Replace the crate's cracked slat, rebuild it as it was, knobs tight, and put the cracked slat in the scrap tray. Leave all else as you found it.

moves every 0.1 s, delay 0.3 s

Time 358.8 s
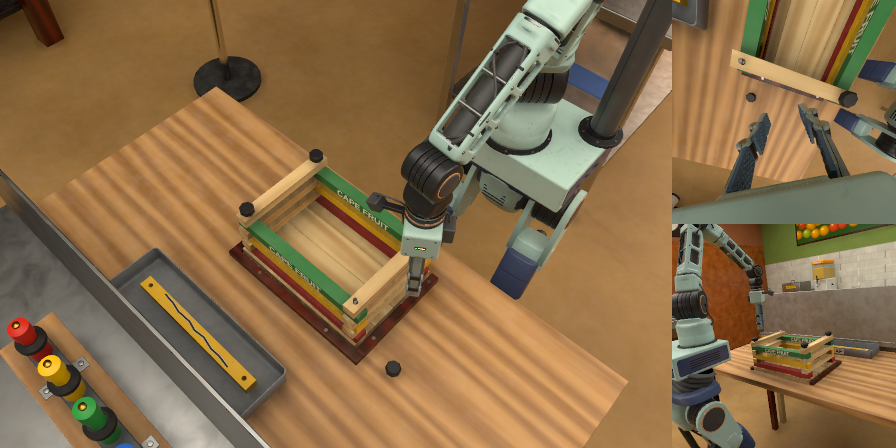C555 R532739387501600501498499600052e582616432

R492547470499460500500e477531468
R494550477498469500500e480531471
R496549485498479501500e482529477
R497539493499489501500
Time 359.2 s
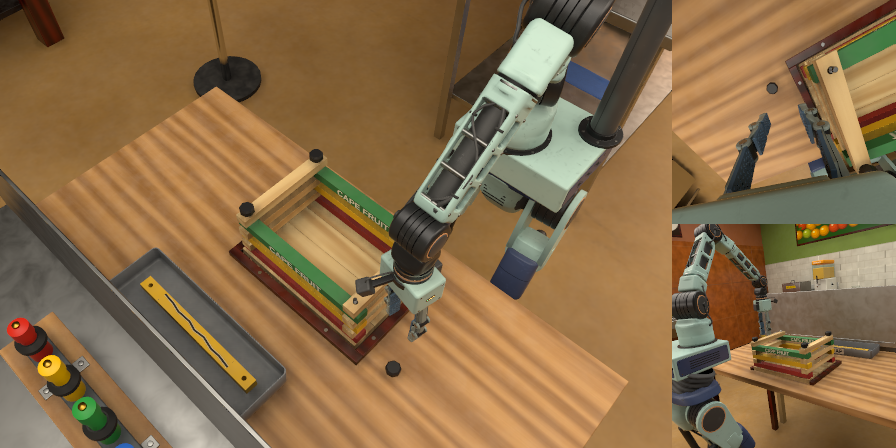C555 R528755371501600502432499573052e571629417

R498525497499496501500
R500512499
hold
hold
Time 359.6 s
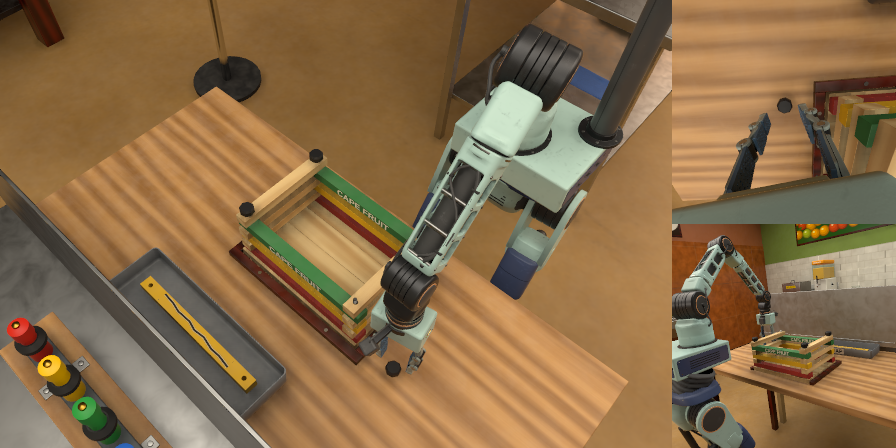C555 R526774366501600501415500553052e565639409

hold
R499508501
R498516501500501500500
R498518500
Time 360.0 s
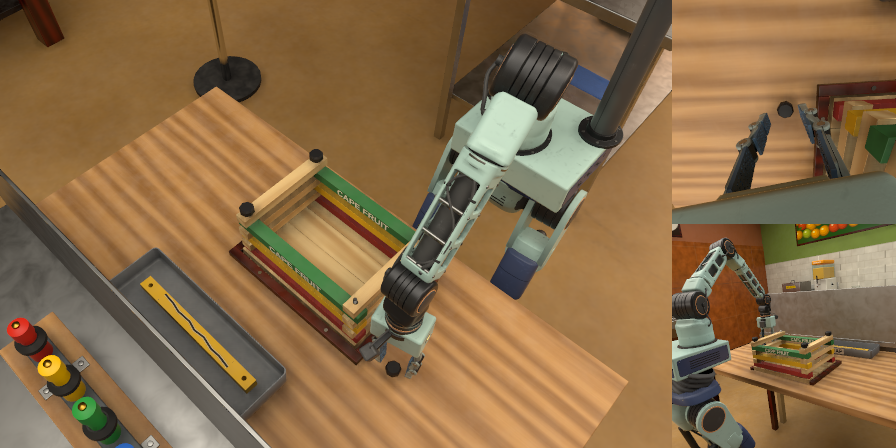C555 R527776366500600501415500552052e565639409

R499516500
R500509500
R500503500
hold
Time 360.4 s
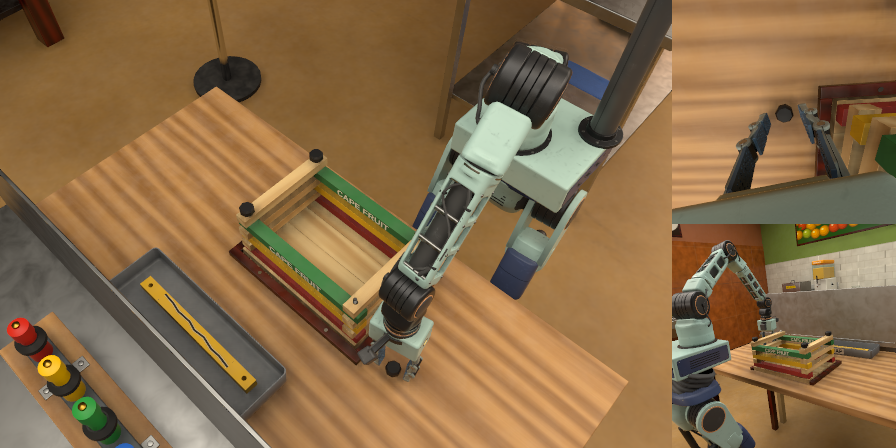C555 R526782366500600501415500553052e563644407

R500500500500500500460
R500500500500500500460
R500500500500500500460
R500500500500500500460
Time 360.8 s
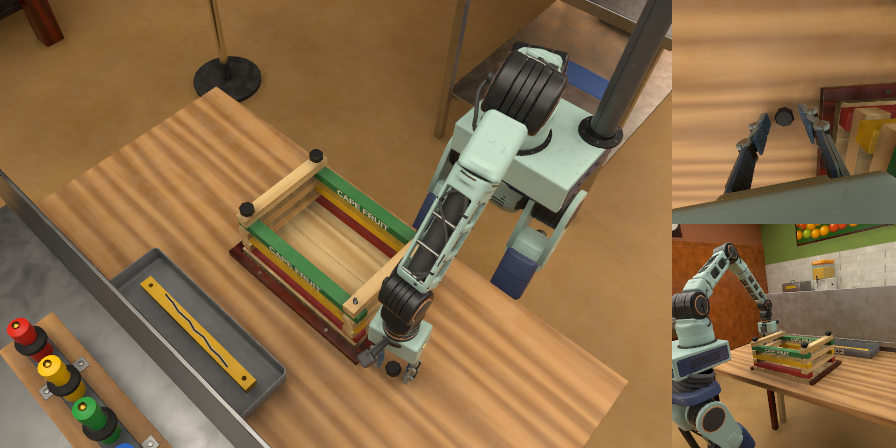C555 R526784366500600501415500553051e562644406

R500500500500500500471
hold
hold
hold
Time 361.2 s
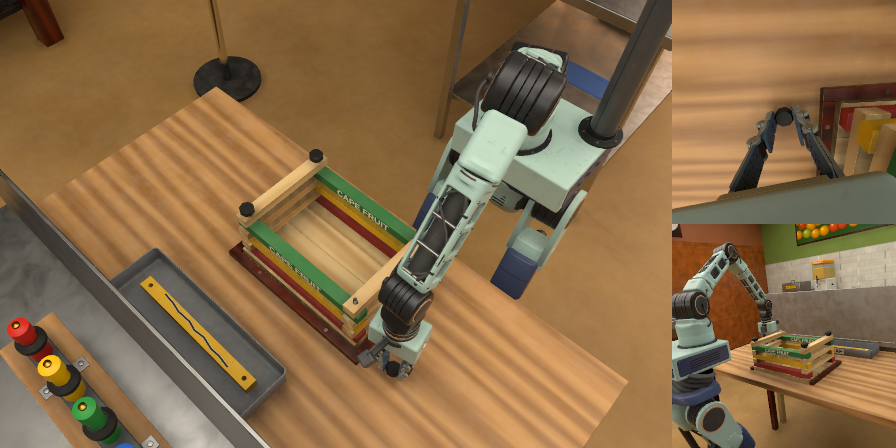C555 R526784366500600501415500553029e562644406

R500489500
R500476500500499500500
R498461502500493500500
R495452505500484500500
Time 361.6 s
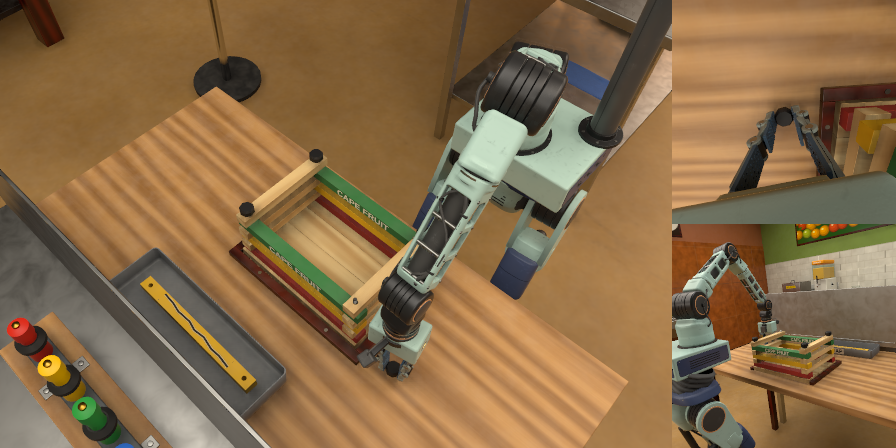C555 R526782366500600501415500553029e563643407

R491447509500470500500
R488448511500458500500
R486454513501451500500
R486461513501449500500
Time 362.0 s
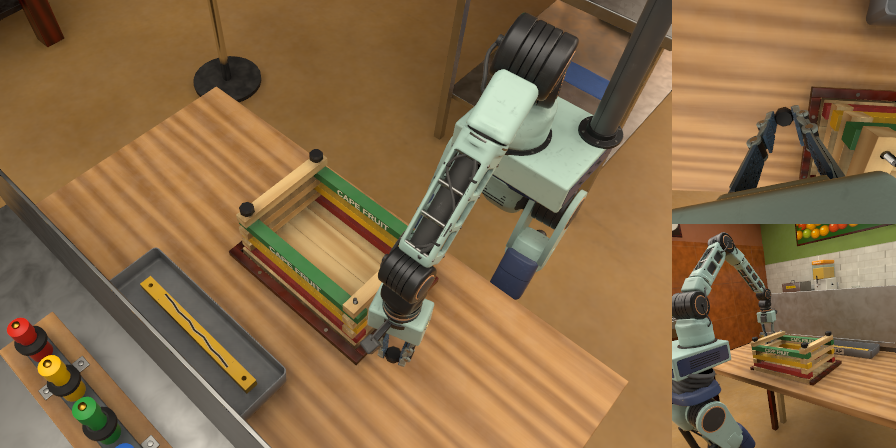C555 R524762368500600500405500530029e564631417

R486467513500449500500e493486524
R486470513500448500500
R487476513501448500500
R485479513501448500500
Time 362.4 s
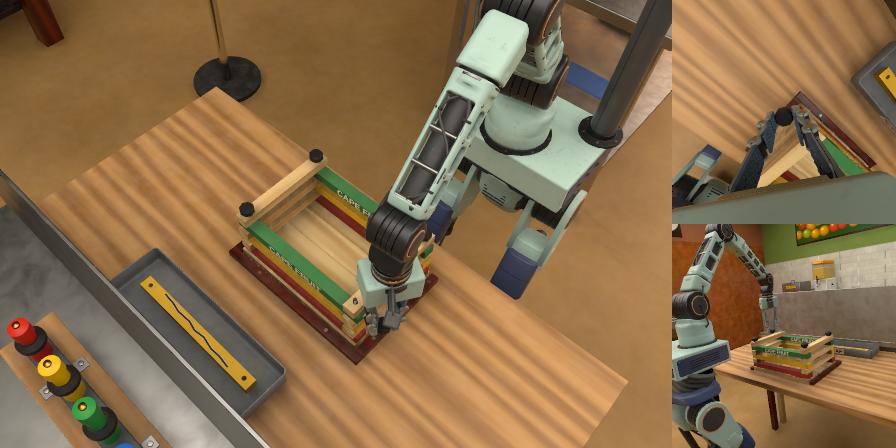C555 R518744373500600500410500457029e561622431

R486484512500449500500
R486488513500448500500
R487499512500451500500
R488509510500457500500
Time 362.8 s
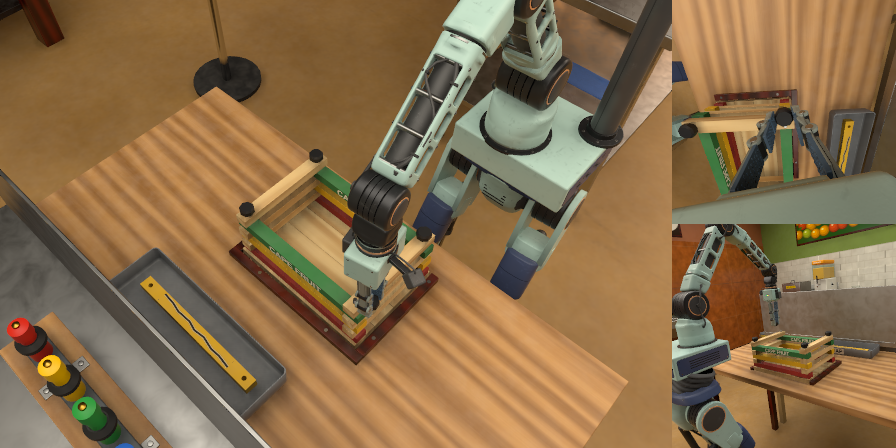C555 R512735379500600500465500406029e557619439

R492516507500472500500
R497517504500486500500
R499510501
R500504500
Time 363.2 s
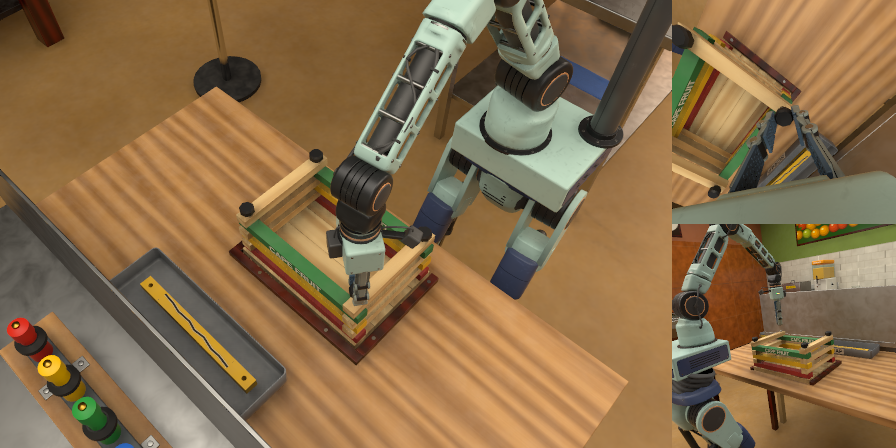C555 R507738383501600500525500403029e552620443

hold
hold
hold
R500501500
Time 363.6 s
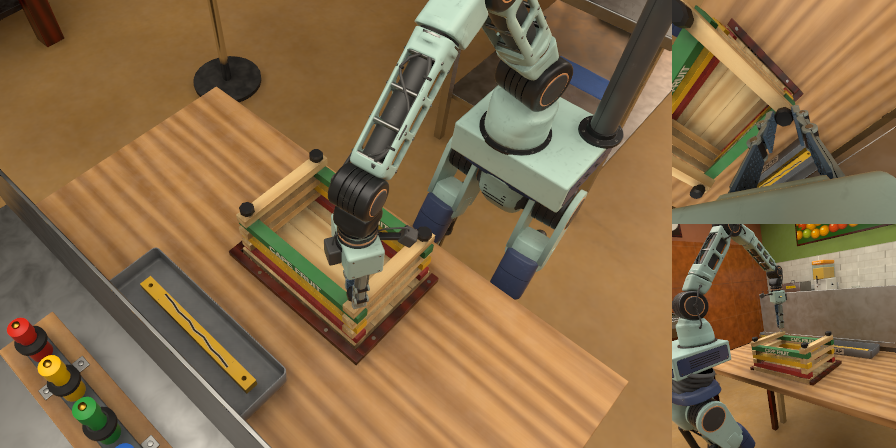C555 R507740383501600500529500404029e550621442

R500503500
R499505500
R499506500
R500506500
R500506500
R500506500
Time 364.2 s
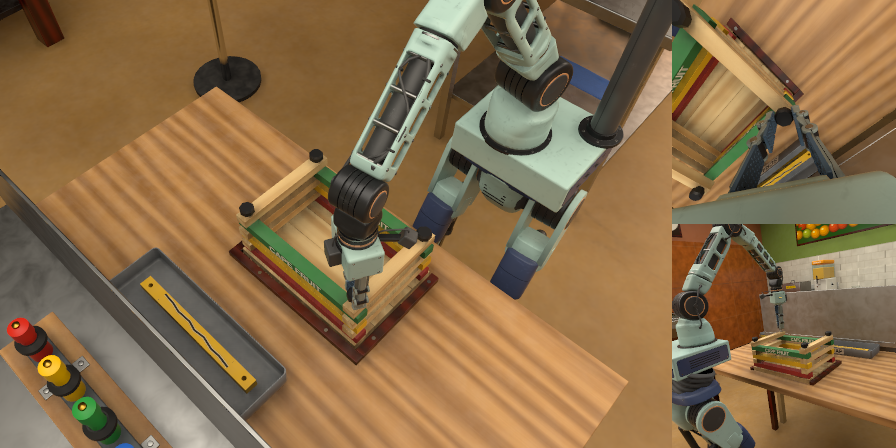C555 R507742383501600500529500404029e550622442

R500506500
hold
R499501500500499500500
hold
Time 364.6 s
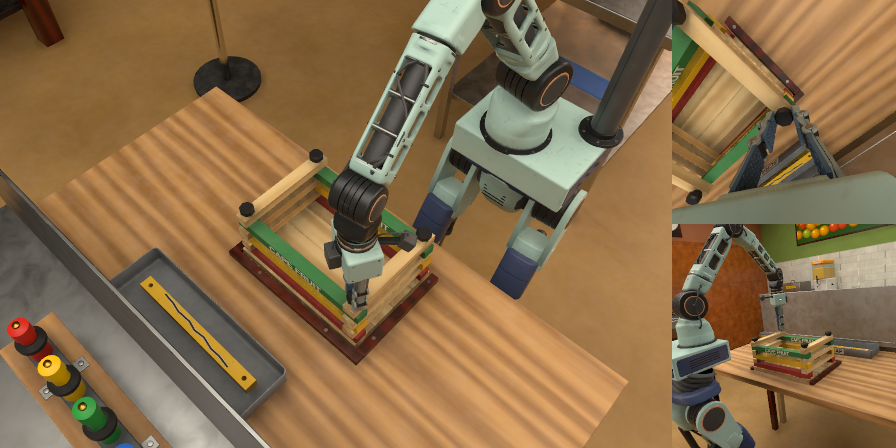C555 R507744384501600500529500404029e549623441

R499501500500500500500
R499501500500515500500
R499501500500537500500
R500501500500552500500
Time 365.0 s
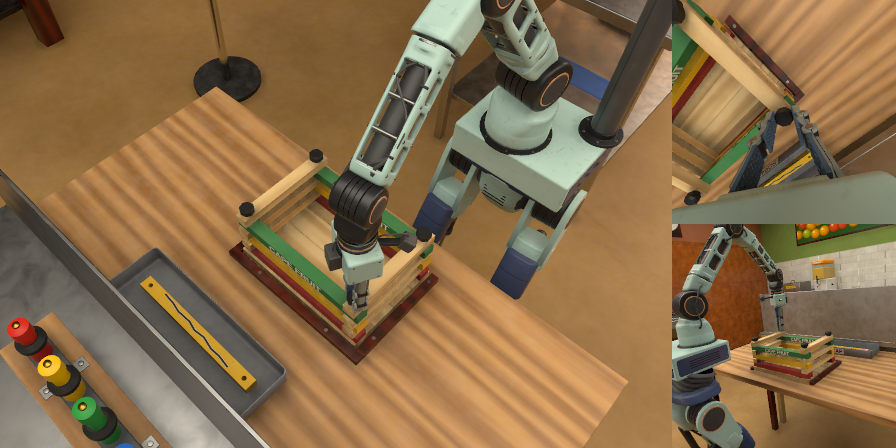C555 R507744384501600500529500404029e549623441

R500501500500556500500
R500501500500556500500
R500501500500556500500e513500488
R500501501500557500500
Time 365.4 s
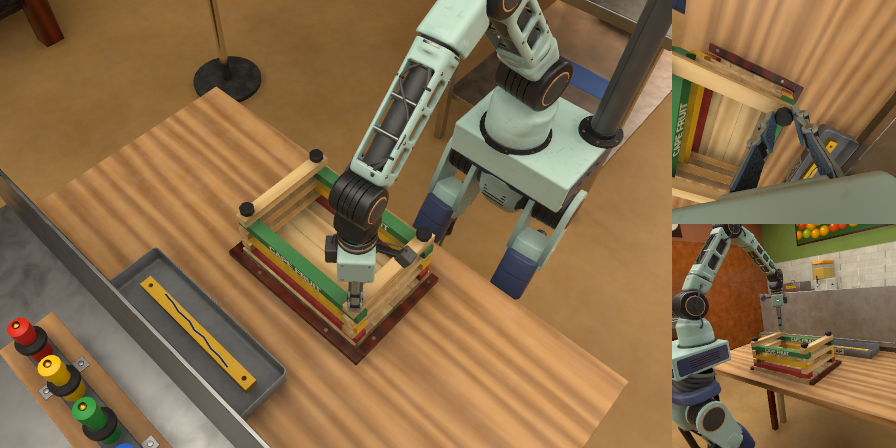C555 R507744384500600500473500404029e553622438

R500501501500557500500
R501501501500557499500
R501501501500556499500
R501501501500556499500
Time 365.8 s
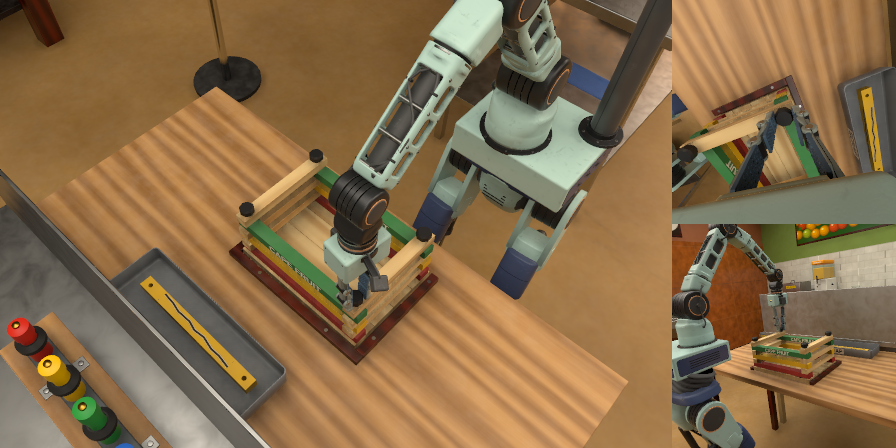C555 R507744384500600500411500455029e558622433

R501501501500557499500
R502502501500556499500e513504486
R502502500500557499500
R502502500500557499500
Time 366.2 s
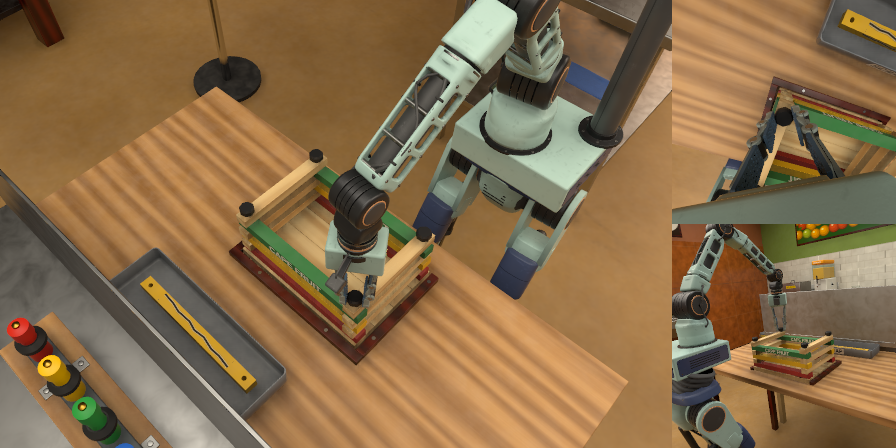C555 R507744384500600500407500536029e562623429

R502502500500556499500
R503502500500556499500
R503502500500556499500
R503502499500557499500
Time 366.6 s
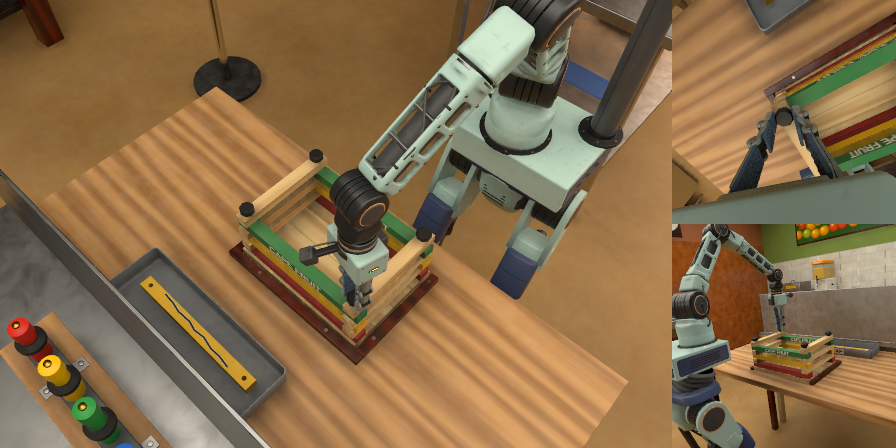C555 R507744384500600500466500594029e568625424

R503502499500556499500
R503502499500556499500e512509485
R503502499500556499500
R503502499500556499500
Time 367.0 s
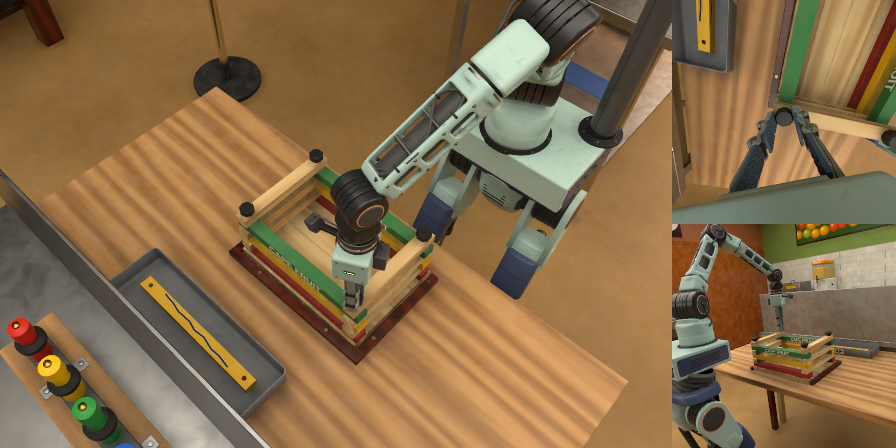C555 R506744384499600501547500588029e572627419

R502502499500556499512
R502502498500541499500
R502502498499519499500
hold
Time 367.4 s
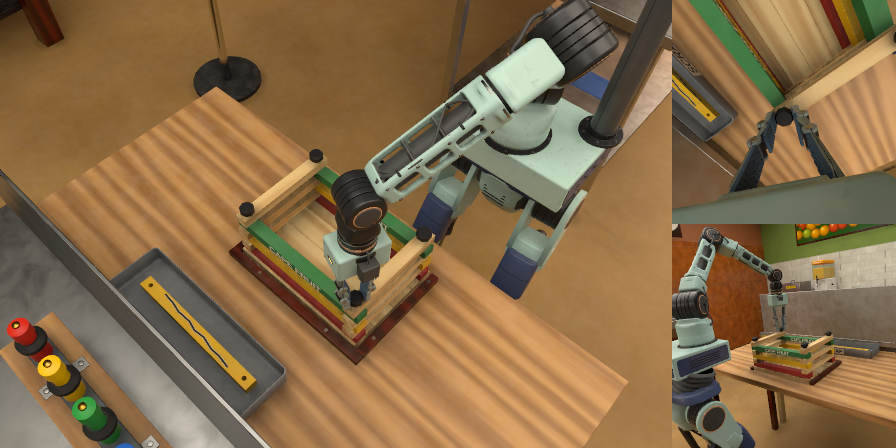C555 R506744384500600501597500524029e577631413

R500500501500500500500
R501500500500485500500e499500501
R500500500500462500500
R499500501500448500500
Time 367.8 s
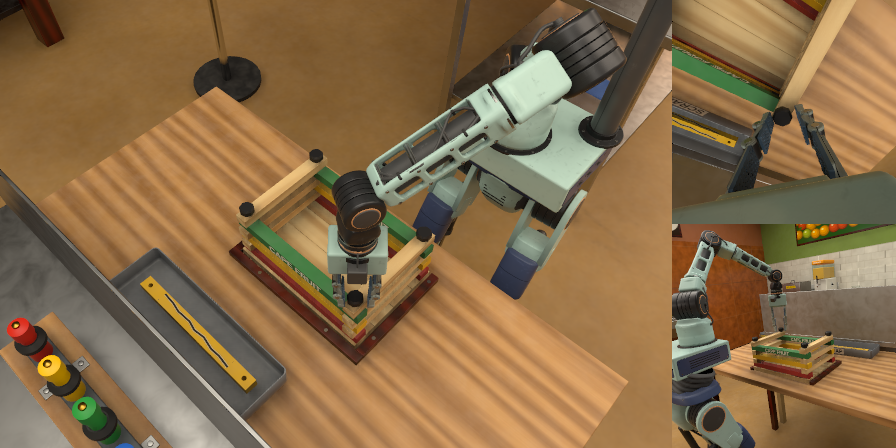C555 R507745383500600500600500497041e578632412

R499499500499444500500
R500499500499442500500
R500499500500442500500
R500500500500443500500
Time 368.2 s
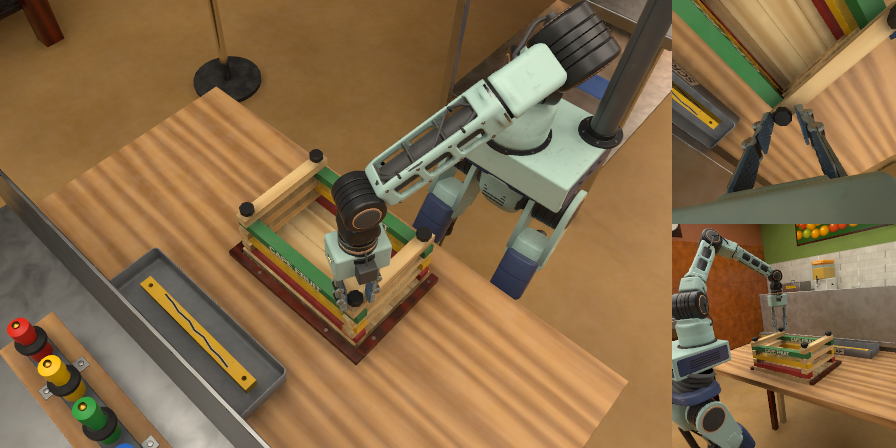C555 R507745384501600500586499552041e574629416

R500500500499443500500
R500499500499442500500
R500499500500443500500
R499500500500443500500
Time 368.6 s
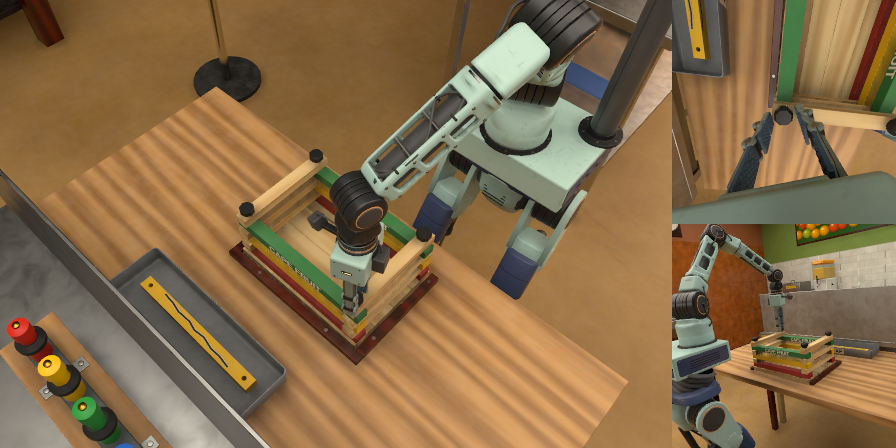C555 R507745383501600501517499599041e569626422

R499500500499443500500e491497509
R500500500499443500500
R501500500500443500500
R500500501500442500500
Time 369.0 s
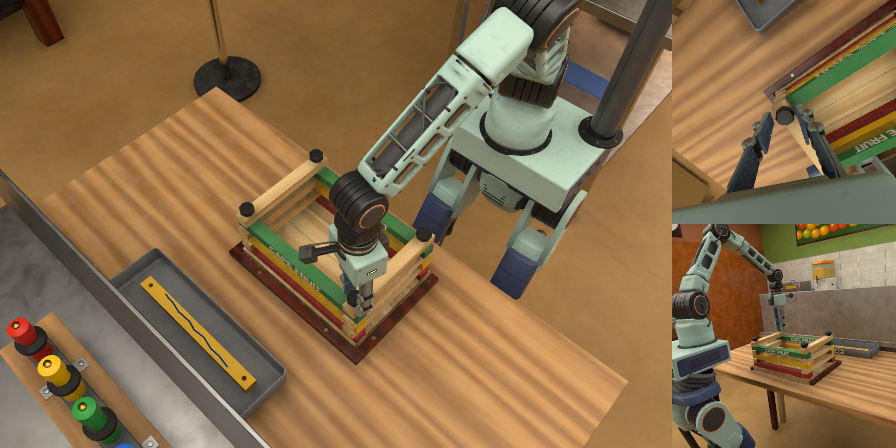C555 R507745383501600501436500577041e564624427

R499499501500443500500
R499499500500443500500
R500500500499443500500
R500500500499443500500
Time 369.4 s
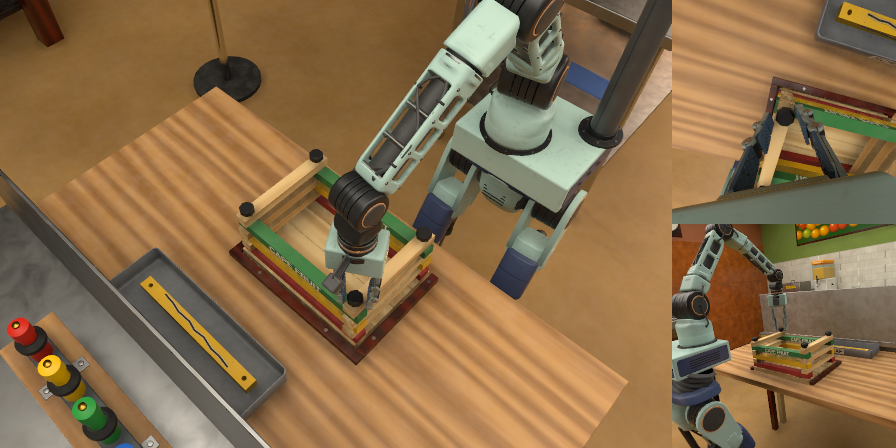C555 R507745384501600501400501502041e559623432

R500500500500443500500
R500500500500443500500
R500500500500443500460
R499500501500458500500
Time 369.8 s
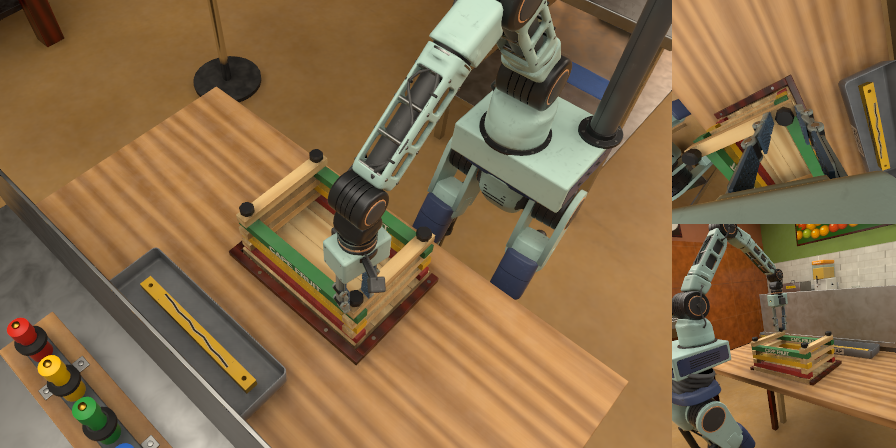C555 R507744384501600500433501426041e554622436

R500500500500481500500
hold
hold
hold
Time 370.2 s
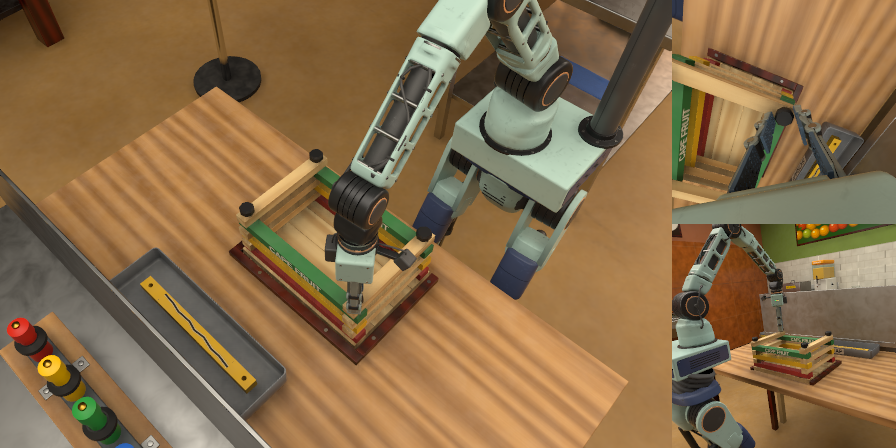C555 R507744384501600501496501400031e551623440

hold
R500500500500515500500
R500500500500538500500
R500500500500553500500e512499489
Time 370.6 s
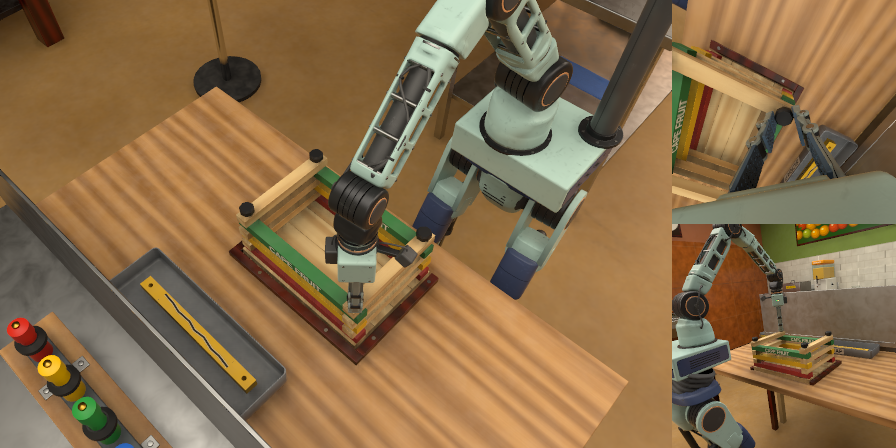C555 R507744384500600501497501400030e551623440

R501501500500557500500
R501501500500557500500
R501501500500557500500
R501501500500557500500
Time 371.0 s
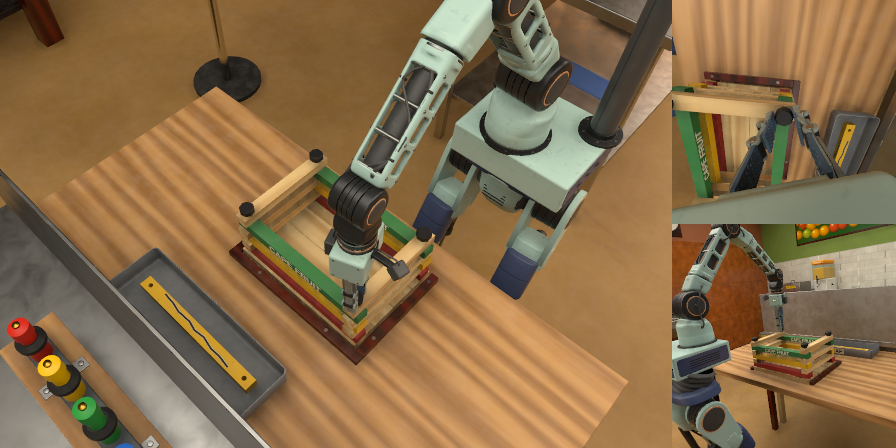C555 R507744384501600500443501418030e555622436

R501501500500557500500
R501501500500557500500
R501501500500557500500e513503487
R501501500501557500500
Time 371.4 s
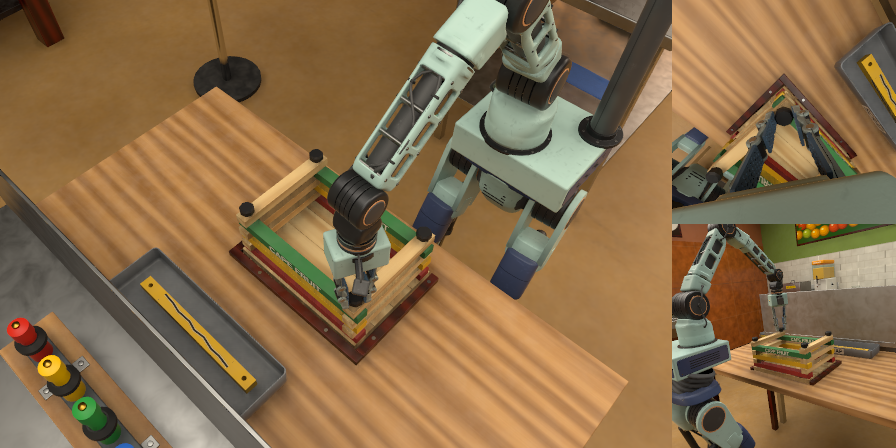C555 R507744384501600500401501490030e559622432

R501501500501557499500
R502501500500558499500
R502501500500557500500
R502501500500557500500
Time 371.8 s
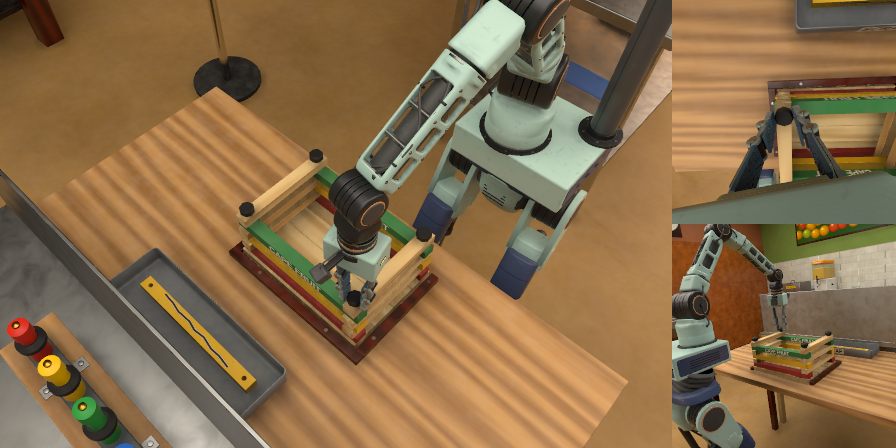C555 R507744384500600500427500568030e564624427

R502501500500557499500e513507485
R502501499500558499500
R502501499501557499500
R502501499501557499500
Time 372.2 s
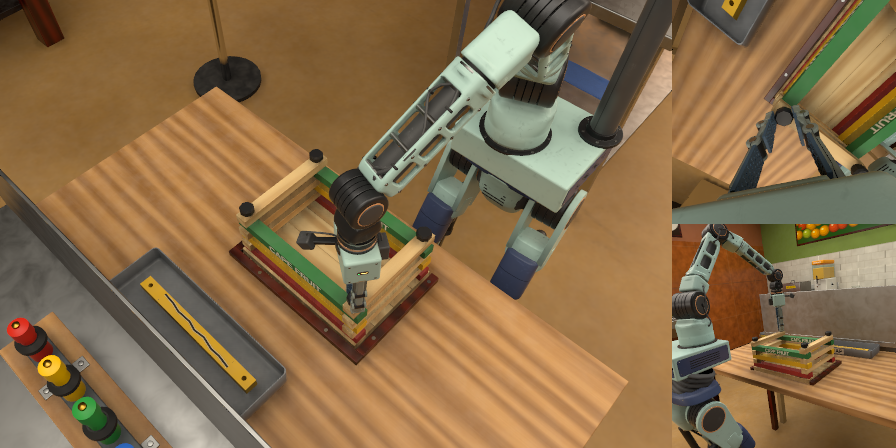C555 R507744384500600500504500600030e570626421

R502502499501557499500
R502502499501557499500
R502502499501557499500
R502502499501542499500
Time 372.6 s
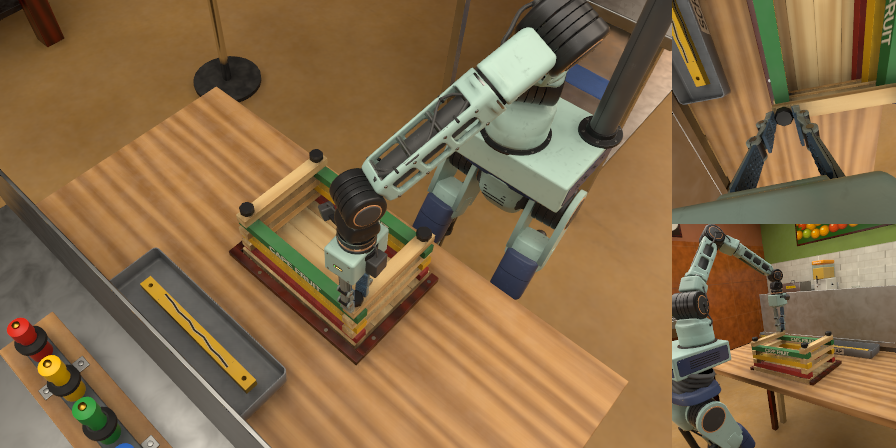C555 R507744384500600500578500562030e575629416

R502501499500519499500
hold
R502501499500500499500
hold
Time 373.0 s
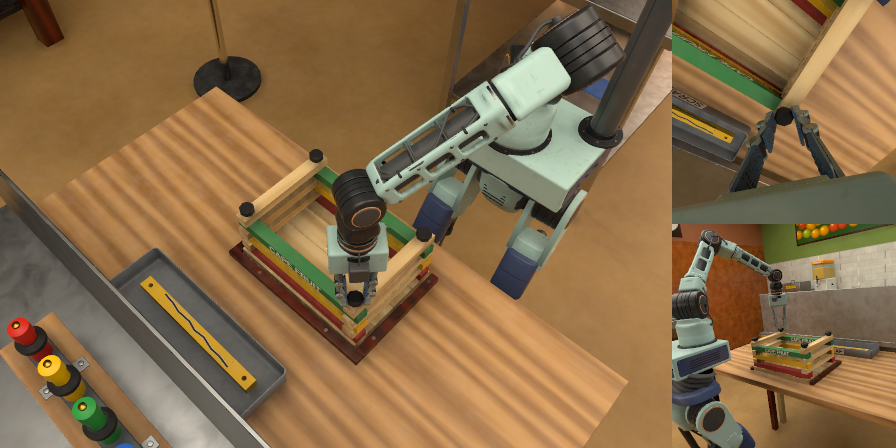C555 R507744384500600500600500498030e578632412

R500500500500500500500
hold
hold
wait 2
R500500500500500500511
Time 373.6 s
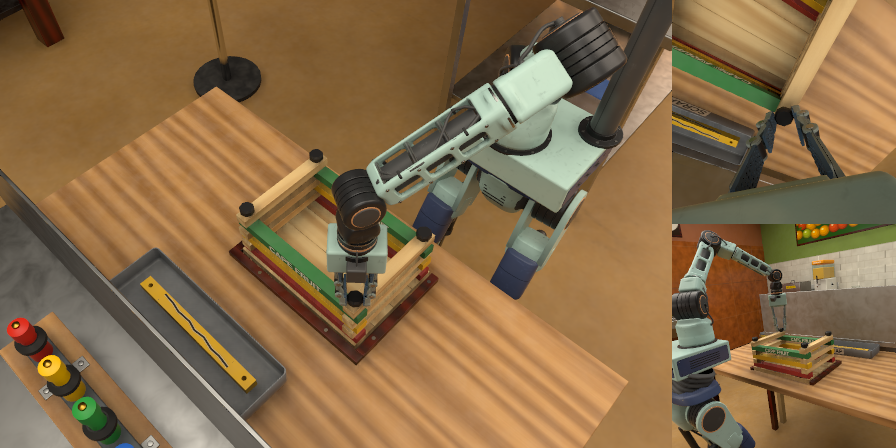C555 R507744384500600500600500496030e579632412

hold
hold
R500500500
R501500500500488499500
R501501500500466499500
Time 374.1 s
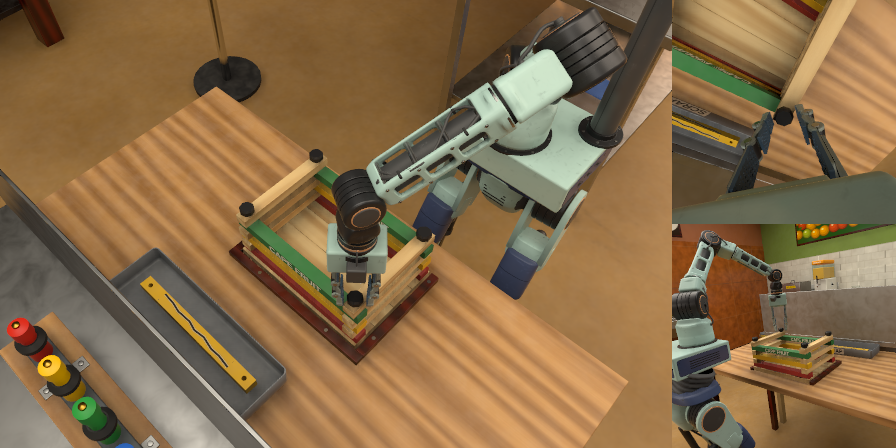C555 R507744384500600500600500496041e578632412

R501501500500449500500
R500500500499444500500
R500500500499443500500
R499500500499442500500
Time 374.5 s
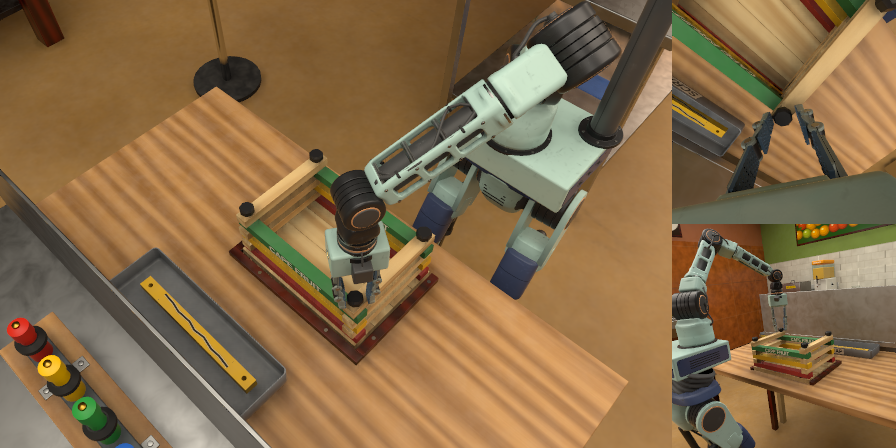C555 R507745384500600501592499539041e575630415

R500499500500442500500
R500499500500443500500
R500500500499443500500e491495510
R500500500499443500500
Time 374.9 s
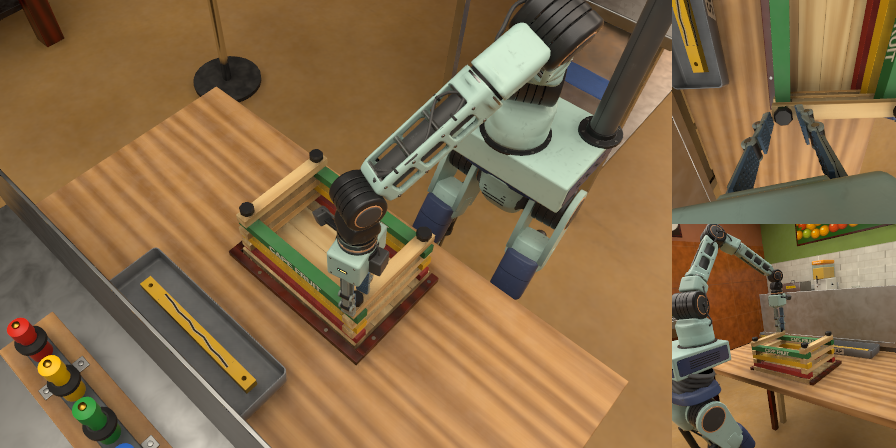C555 R507745384501600500531499595041e570626421

R500500500500444500500
R500500500500443500500
R500500500500443500500
R500500500499442500500
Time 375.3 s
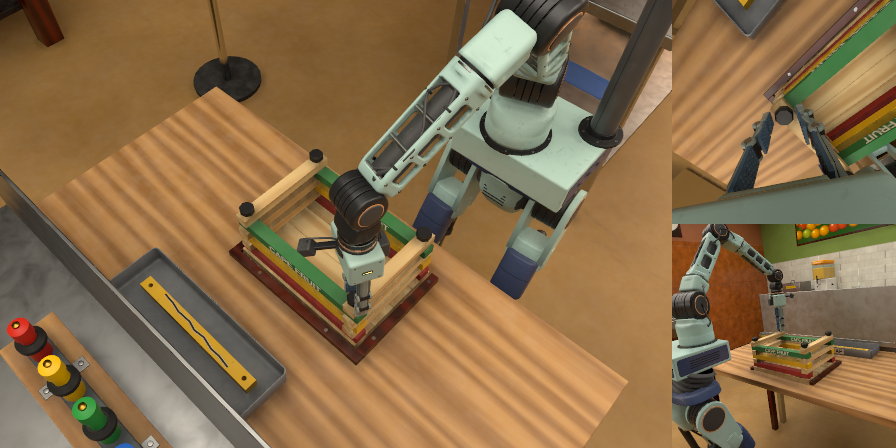C555 R507745384501600500448500586041e565624426

R499499500499443500500
R499500500500444500500
R500500500500442500500
R500500500500443500500
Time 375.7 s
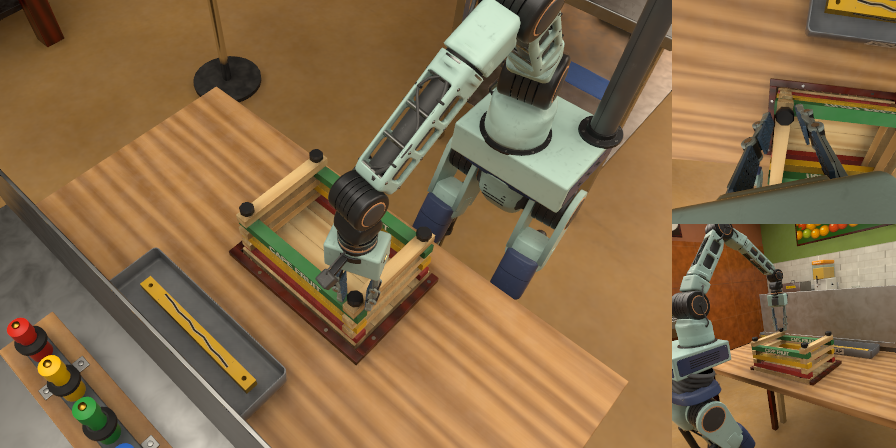C555 R507745384501600500402501518041e560623431

R500500500499443500500
R500500500499443500500
R500500501500442500500
R500500500500443500500
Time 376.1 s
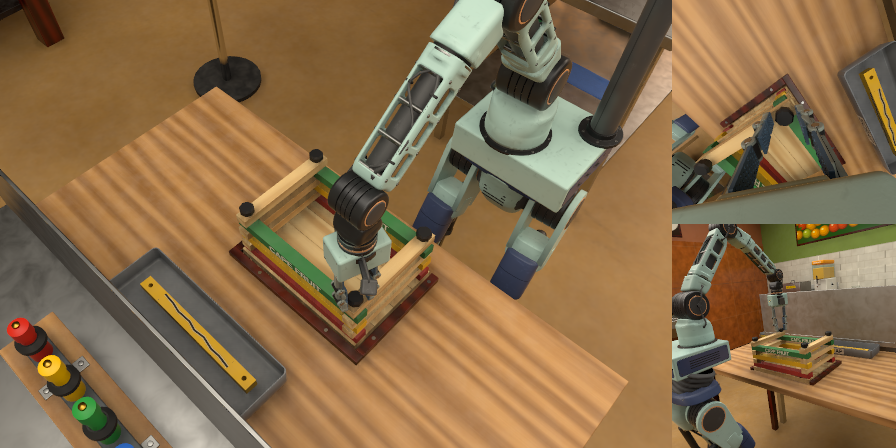C555 R507745383501600500422501437041e555622436

R500500500500454500460e494501506
R500500500500477500500
hold
hold
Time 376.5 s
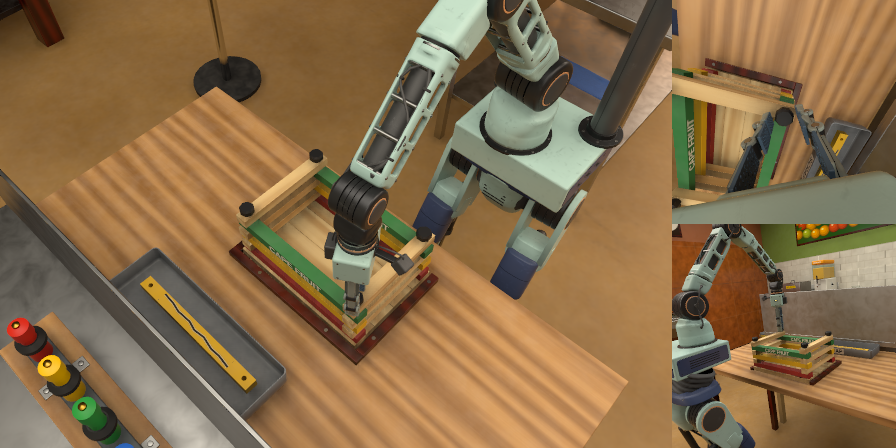C555 R507745384501600501491501400041e551623440

hold
R499500500500500500500
R500500500500511500500
R500500500500533500500
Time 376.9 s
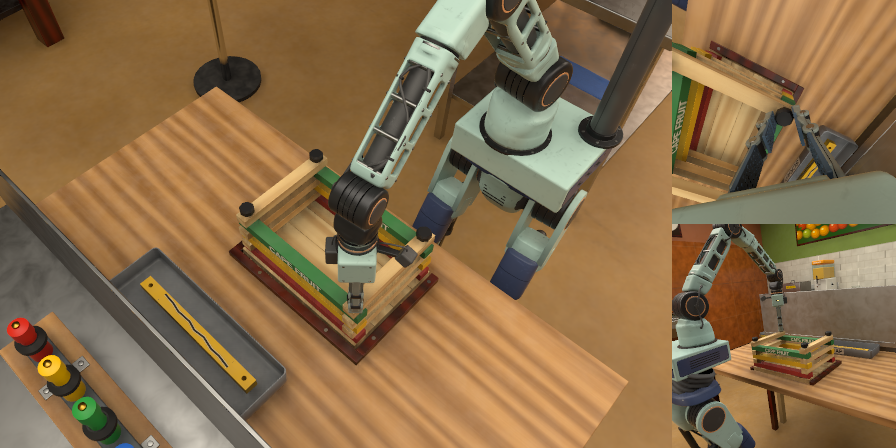C555 R507745384501600501497501400030e551623440

R500500500500550500500
R500500500500557500500
R500500500500557500500
R500501500500557500500
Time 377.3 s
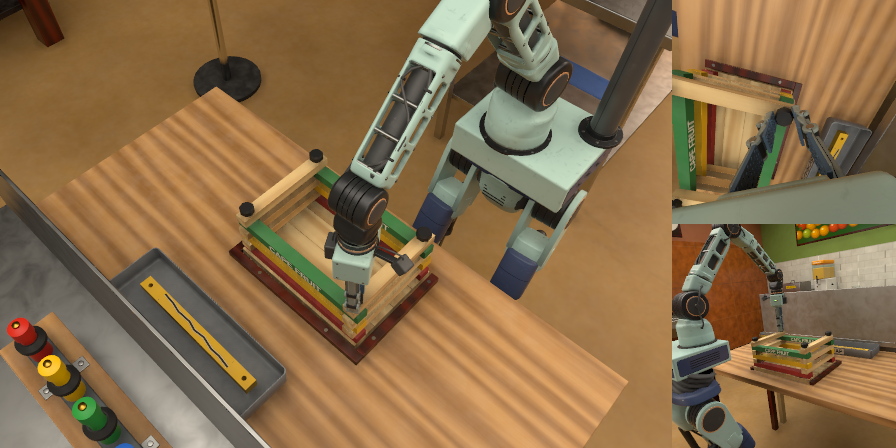C555 R507745383501600500456501410030e553623438

R500501501501557500500
R501501501501557500500
R501501501501556500500e514501487
R501501501501557500500
